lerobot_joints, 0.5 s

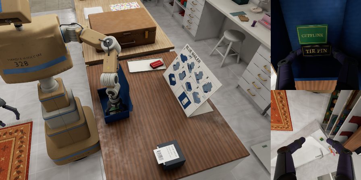R joints 117 38 -111 134 -63 -8 95, 372 -185 1016, 34 20 -92, -4 98 20, 61, tips 0 -39 146, 0 39 146. L joints 97 37 -120 73 -66 12 33, 455 377 883, 0 0 -100, 7 100 0, 80, tips 0 51 146, 0 -46 147. Torso joints 538. Base. Camera 1122 221 1865, -61 26 -75, 39 92 1
{"right_j1.pos": 117.4, "right_j2.pos": 37.6, "right_j3.pos": -110.6, "right_j4.pos": 133.8, "right_j5.pos": -62.9, "right_j6.pos": -8.5, "right_j7.pos": 94.5, "right_grip.pos": 48, "right_thumb_x.pos": 0.0, "right_thumb_y.pos": -38.8, "right_thumb_z.pos": 146.1, "right_index_x.pos": 0.0, "right_index_y.pos": 38.6, "right_index_z.pos": 146.3, "left_j1.pos": 96.6, "left_j2.pos": 37.3, "left_j3.pos": -119.7, "left_j4.pos": 72.5, "left_j5.pos": -66.0, "left_j6.pos": 12.0, "left_j7.pos": 32.7, "left_grip.pos": 64, "left_thumb_x.pos": 0.0, "left_thumb_y.pos": 50.9, "left_thumb_z.pos": 145.8, "left_index_x.pos": 0.0, "left_index_y.pos": -46.1, "left_index_z.pos": 146.6, "t1.pos": 537.7, "forward.pos": 0.0, "left.pos": 0.0, "turn_left.pos": 0.0}

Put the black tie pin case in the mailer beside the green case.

{"right_j1.pos": 117.4, "right_j2.pos": 37.6, "right_j3.pos": -110.6, "right_j4.pos": 133.8, "right_j5.pos": -62.9, "right_j6.pos": -8.5, "right_j7.pos": 94.5, "right_grip.pos": 48, "right_thumb_x.pos": 0.0, "right_thumb_y.pos": -38.6, "right_thumb_z.pos": 146.1, "right_index_x.pos": 0.0, "right_index_y.pos": 38.7, "right_index_z.pos": 146.2, "left_j1.pos": 96.5, "left_j2.pos": 37.3, "left_j3.pos": -119.7, "left_j4.pos": 72.6, "left_j5.pos": -65.9, "left_j6.pos": 11.9, "left_j7.pos": 32.7, "left_grip.pos": 79, "left_thumb_x.pos": 0.0, "left_thumb_y.pos": 58.0, "left_thumb_z.pos": 145.9, "left_index_x.pos": 0.0, "left_index_y.pos": -57.6, "left_index_z.pos": 146.6, "t1.pos": 537.6, "forward.pos": 0.0, "left.pos": 0.1, "turn_left.pos": 0.0}
